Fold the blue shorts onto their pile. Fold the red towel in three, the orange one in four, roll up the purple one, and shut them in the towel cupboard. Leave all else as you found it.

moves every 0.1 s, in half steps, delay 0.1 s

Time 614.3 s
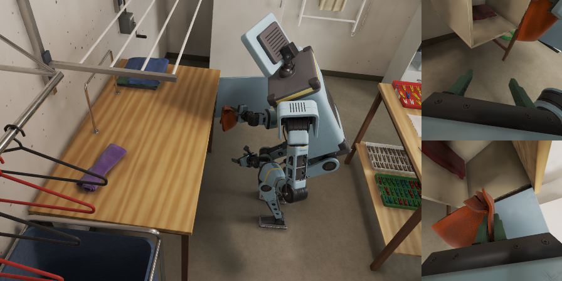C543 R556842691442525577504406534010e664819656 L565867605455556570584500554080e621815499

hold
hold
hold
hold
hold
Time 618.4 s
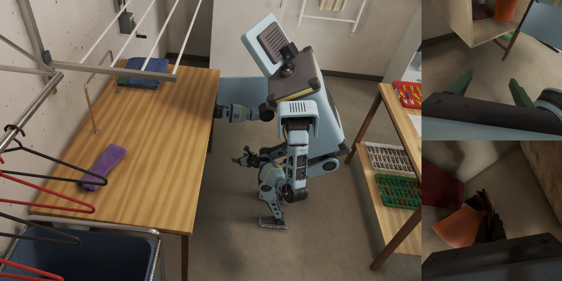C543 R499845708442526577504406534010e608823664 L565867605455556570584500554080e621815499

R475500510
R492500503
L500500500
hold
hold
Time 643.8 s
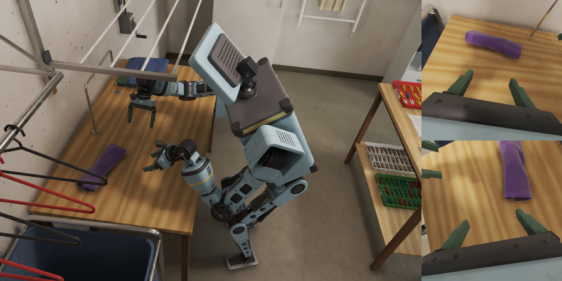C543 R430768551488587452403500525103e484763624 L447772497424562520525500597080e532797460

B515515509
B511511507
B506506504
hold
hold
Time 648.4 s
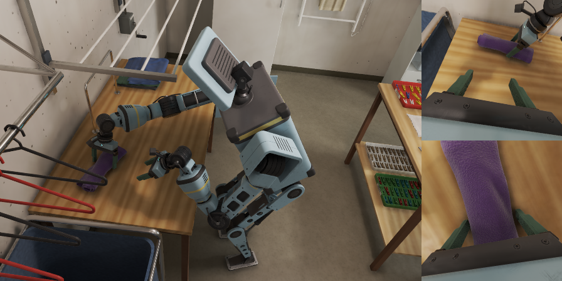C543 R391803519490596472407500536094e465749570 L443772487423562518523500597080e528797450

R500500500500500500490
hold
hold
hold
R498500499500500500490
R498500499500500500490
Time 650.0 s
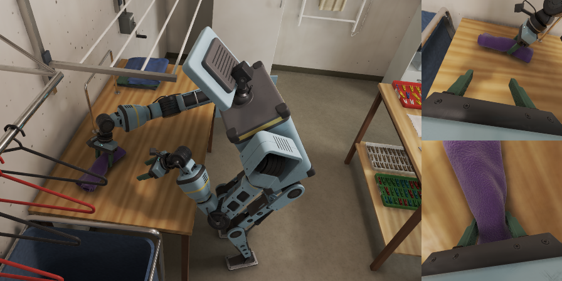C543 R391803519490596472407500536056e465748569 L443772487423562518523500597080e528797450

R500502500500500500490
R500502500500500500490
hold
hold
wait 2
R502500501500498500496
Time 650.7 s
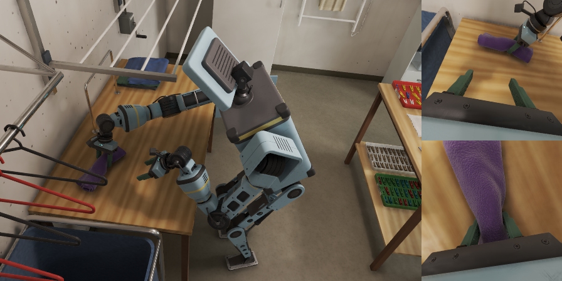C543 R391803519489595472407500536046e465748569 L443772487423562518523500597080e528797450

hold
R502500501501500498496
hold
R501500498502500501496
hold
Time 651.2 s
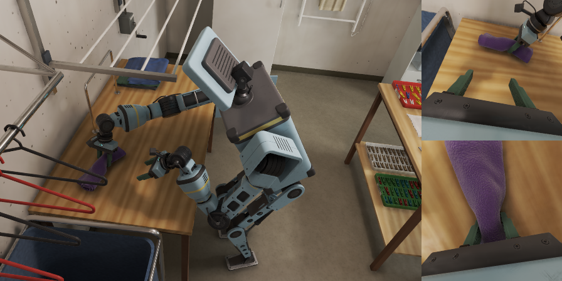C543 R391803519490596473407501536036e465748569 L443772487423562518523500597080e528797450

R502500501500500500496
hold
R500502500500500500496
hold
R500500500500500500496
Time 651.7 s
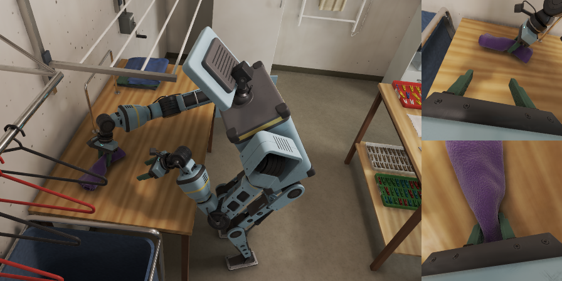C543 R391803519490596473407500535030e465749570 L443772487423562518523500597080e528797450

hold
R499502502500500500496
hold
R500502500500500500496
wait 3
R500500500501500498496
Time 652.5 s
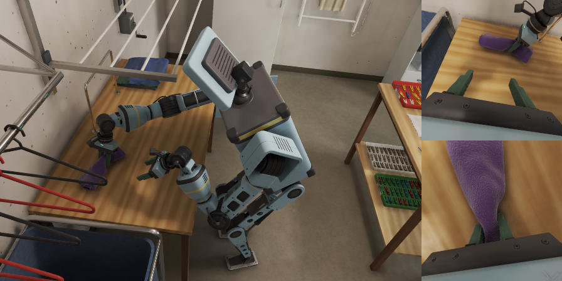C543 R391803519490596473406500535025e465749570 L443772487423562518523500597080e528797450

hold
R500502500500500500506
R500502500
hold
hold
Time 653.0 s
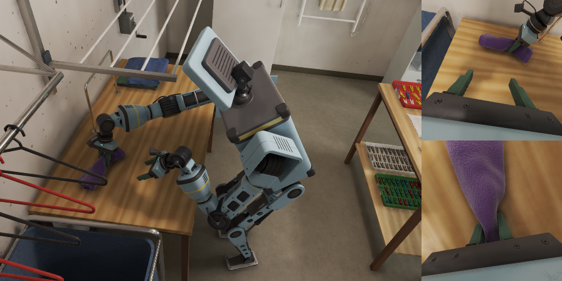C543 R391803519490596473407500536024e465748569 L443772487423562518523500597080e528797450

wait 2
R500486500
R502470501
R501462503500500500506
R501462503
R502462501
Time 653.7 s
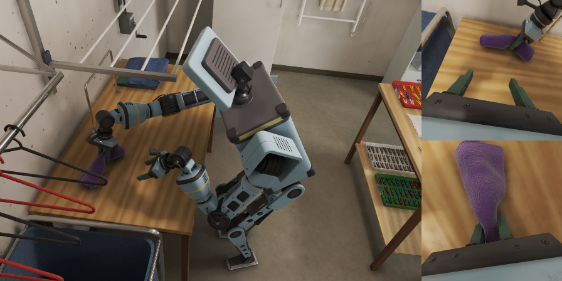C543 R392797520490596473407500536023e465748571 L443772487423562518523500597080e528797450

R502462501
R502462501
R502464501
R502478501
hold
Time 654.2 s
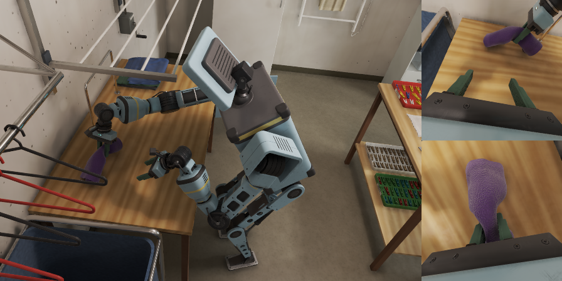C543 R392787520490596473407500536023e464745573 L443772487423562518523500597080e528797450

hold
hold
hold
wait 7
R505486504498500504504
R510470507496500505500
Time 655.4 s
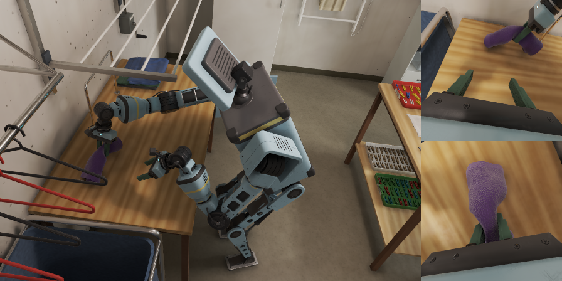C543 R392787520490596473407500536023e464744573 L443772487423562518523500597080e528797450

R513464510495500502504
R512466508495500502500e497500530
R511466505495498502500
R510464507495498502500
R512464508495500502500
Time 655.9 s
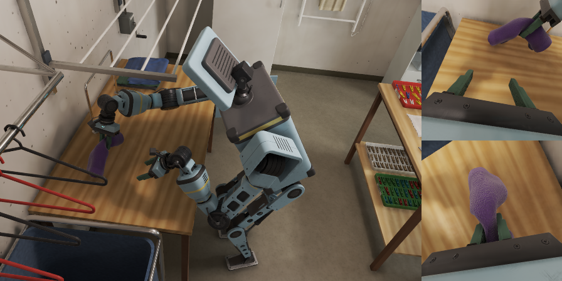C543 R395778522487594468406499535021e463746581 L443772487423562518523500597080e528797450

R512468508495500502504
R507480503
hold
R500500500
hold
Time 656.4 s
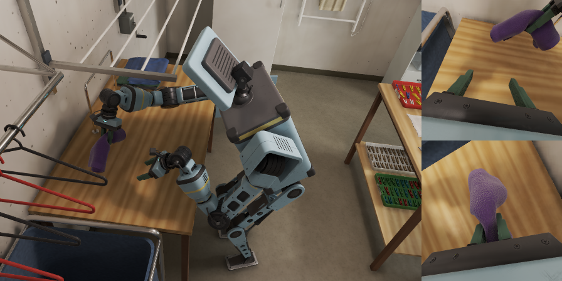C543 R397772523486593465406499535021e463746584 L443772487423562518523500597080e528797450

hold
hold
hold
hold
hold
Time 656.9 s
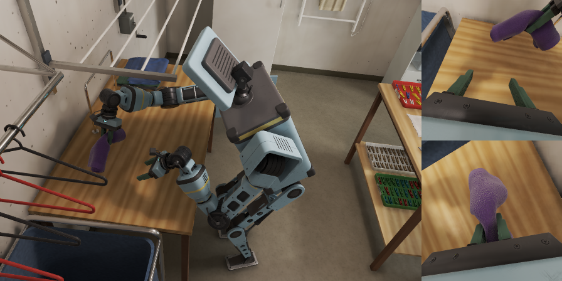C543 R397772523486593465406499535021e463747584 L443772487423562518523500597080e528797450

hold
hold
hold
hold
R500500500499500502500
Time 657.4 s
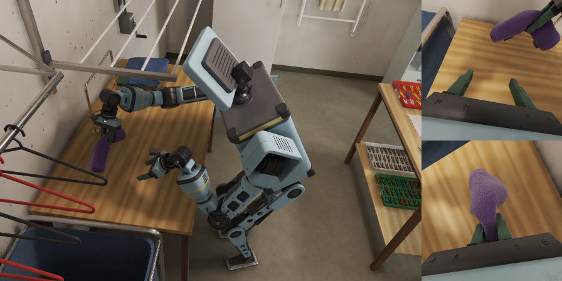C543 R397772523486593465406499535021e463747584 L443772487423562518523500597080e528797450

hold
B499499499
B495496497
B490492494
B483487490
